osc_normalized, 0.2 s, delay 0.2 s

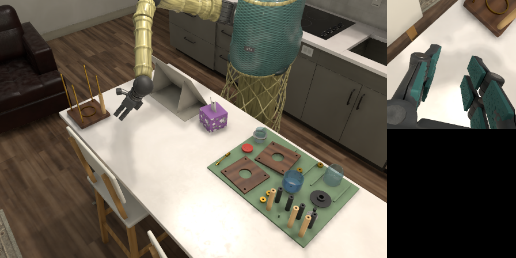R 897 -371 223, 7 -57 -82, -99 -12 0, 40. Base. Camera 1838 500 1250, -66 -34 -67, -46 89 1

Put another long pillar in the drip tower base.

[0.005, 0.017, 0.002, 0.000, 0.000, 0.000, 0.29, 0.000, 0.000, 0.128]
